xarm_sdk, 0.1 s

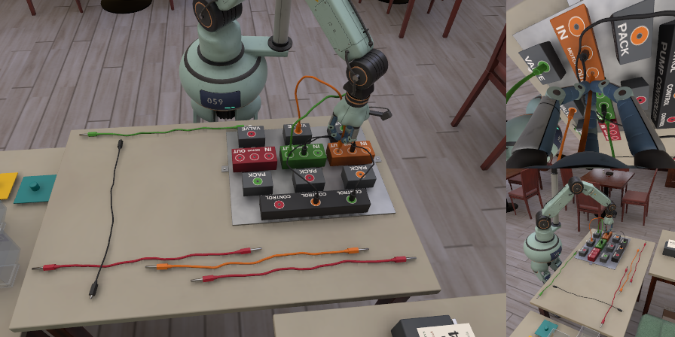R 346 387 114, -10 -2 -100, 75 -66 -6, 2, tips 0 -9 147, 8 3 146, -9 6 147. Base. Camera 1131 138 884, -65 -1 -76, -3 100 1
arm.set_servo_cartesian([345.8, 386.5, 114.0, -176.7, 4.6, 49.0])
arm.set_gripper_position(15)
arm.move_thumb(0.0, -8.8, 146.7)
arm.move_index(7.7, 2.8, 146.5)
arm.move_middle(-9.1, 5.7, 146.8)
base.move(0.0, 0.0, 0.0)

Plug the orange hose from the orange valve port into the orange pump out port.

arm.set_servo_cartesian([345.8, 386.5, 109.0, -176.7, 4.5, 49.0])
arm.set_gripper_position(56)
arm.move_thumb(0.0, 8.3, 137.0)
arm.move_index(-13.7, -8.0, 131.9)
arm.move_middle(12.3, -7.2, 132.1)
base.move(0.0, 0.1, 0.0)
